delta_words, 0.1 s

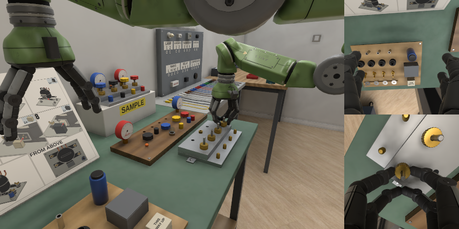R 193 292 714, 0 100 0, -99 0 -17, 19, tips 18 -16 147, 18 20 147, -18 6 143, -18 -6 143. L -214 130 340, 0 100 0, 59 0 81, 126, tips 18 74 147, 18 -74 147, -18 -74 147, -18 74 147. Base. Camera 323, 0 35 94, 100 0 0

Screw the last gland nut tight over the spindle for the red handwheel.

R right 9 near 3 cw 29 close 15t500513495i500482493m500493497r500507496 L right 0
